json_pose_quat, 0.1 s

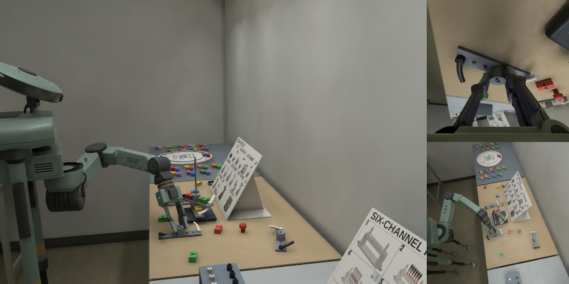R 606 -95 887, 14 -51 -85, 97 26 0, 30. Base. Camera 252 -1384 1478, 35 91 -20, 93 -37 -2
{"arm": {"position": [0.606, -0.095, 0.887], "rotation": [0.219, 0.585, 0.763, -0.167], "gripper": 0.030}, "base": [0.000, 0.000, 0.000]}

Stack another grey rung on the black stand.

{"arm": {"position": [0.606, -0.095, 0.892], "gripper": 0.000}}
